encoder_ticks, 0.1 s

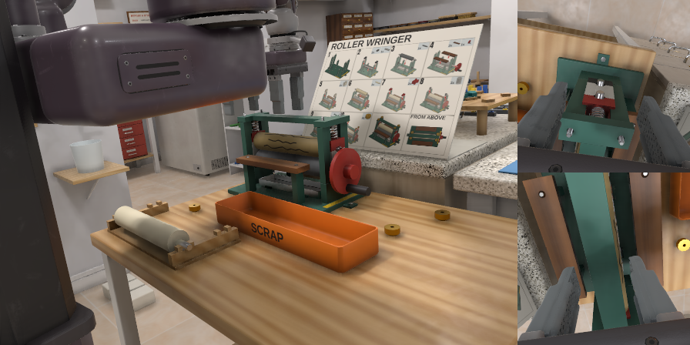R joints -28 52 22 54 1 52 -53, 521 62 207, -1 1 -100, -99 16 1, 50. L joints 4 67 -20 92 -1 40 -103, 549 228 201, 0 1 -100, 99 -17 0, 70. Torso joints 863. Base. Camera -281 -523 324, 73 63 -26, 63 -77 -10
1725,2645,2294,2665,2055,2635,1449,50,2098,2816,1817,3100,2042,2508,871,70,863,0,0,2048

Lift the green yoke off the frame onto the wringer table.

1725,2669,2299,2655,2054,2615,1449,50,2098,2815,1817,3100,2042,2507,871,70,863,0,0,2048
